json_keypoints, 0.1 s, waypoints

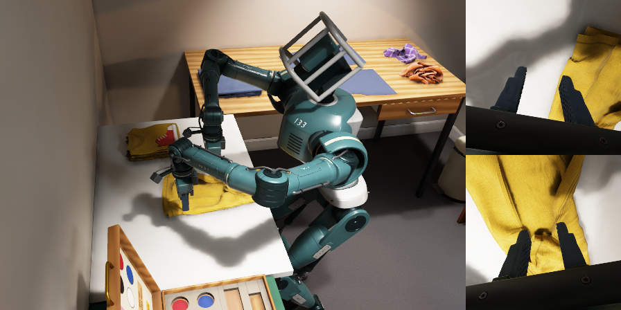R 398 -23 120, 1 -2 -100, -4 -100 2, 34. L 517 145 121, -1 2 -100, 2 -100 -2, 42. Base. Camera 617 1120 1100, -20 -76 -63, -97 22 4
{"right": {"points": [396.4, -20.2, 240.2, 399.0, 3.8, 119.6, 396.7, -49.7, 120.8]}, "left": {"points": [517.8, 142.7, 241.0, 517.6, 113.7, 120.5, 516.4, 175.9, 121.6]}, "base": [0.0, 0.0, 0.000]}

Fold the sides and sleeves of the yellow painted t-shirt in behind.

{"right": {"points": [420.9, -49.7, 240.5, 423.6, -26.2, 119.8, 421.4, -79.7, 121.3]}, "left": {"points": [516.6, 142.1, 241.5, 516.6, 113.1, 120.9, 516.0, 175.4, 122.0]}, "base": [-0.3, 0.0, 0.000]}
